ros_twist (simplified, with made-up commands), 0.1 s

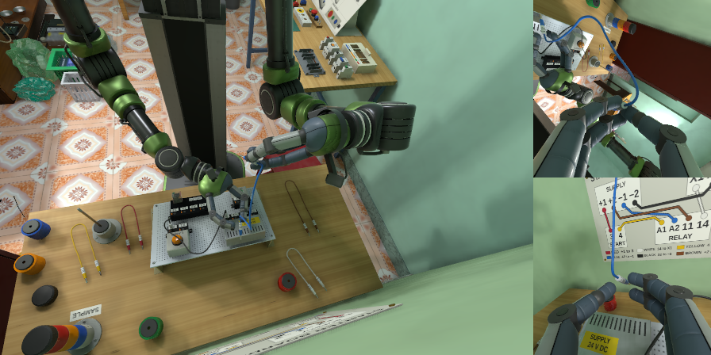R 511 143 202, 89 46 -7, 46 -89 -5, 15, tips 0 -17 145, 12 16 147, -12 16 146. L 495 170 457, 2 -87 -48, 37 -44 82, 0, tips 0 7 145, 12 -8 146, -12 0 143. Base. Camera 733 119 801, -49 16 -86, 9 99 13

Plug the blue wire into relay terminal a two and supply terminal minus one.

right_twist: {linear: {x: 0.024, y: 0.014, z: 0.001}, angular: {x: 0.00, y: 0.00, z: 0.00}}
right_gripper: {position: 0.016}
right_thumb: {thumb_x: 0.000, thumb_y: 0.000, thumb_z: 0.000}
right_index: {index_x: 0.000, index_y: 0.000, index_z: 0.000}
right_middle: {middle_x: 0.000, middle_y: 0.000, middle_z: 0.000}
left_twist: {linear: {x: 0.000, y: 0.000, z: 0.000}, angular: {x: 0.00, y: 0.00, z: 0.00}}
left_gripper: {position: 0.000}
left_thumb: {thumb_x: 0.000, thumb_y: 0.013, thumb_z: 0.009}
left_index: {index_x: 0.000, index_y: 0.000, index_z: 0.000}
left_middle: {middle_x: 0.000, middle_y: 0.000, middle_z: 0.000}
cmd_vel: {linear: {x: 0.000, y: 0.000}, angular: {z: 0.00}}
